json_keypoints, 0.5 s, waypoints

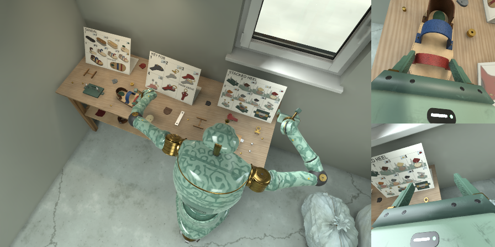R 565 -302 328, 82 0 -58, 1 -100 1, 99. L 446 733 52, 4 70 -71, 100 -7 -2, 87. Base. Camera -370 -48 1589, 44 20 -88, 40 -92 -1
{"right": {"points": [466.8, -302.5, 397.4, 564.5, -242.8, 327.9, 565.2, -361.8, 328.6]}, "left": {"points": [441.5, 649.5, 137.7, 499.3, 729.3, 50.9, 392.9, 737.3, 53.0]}, "base": [0.0, 0.0, 0.000]}

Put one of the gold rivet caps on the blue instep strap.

{"right": {"points": [466.9, -302.8, 397.2, 564.7, -243.1, 327.7, 565.4, -362.1, 328.4]}, "left": {"points": [442.5, 644.9, 155.1, 508.7, 723.5, 67.7, 385.5, 732.9, 70.1]}, "base": [-0.1, 0.0, 0.000]}
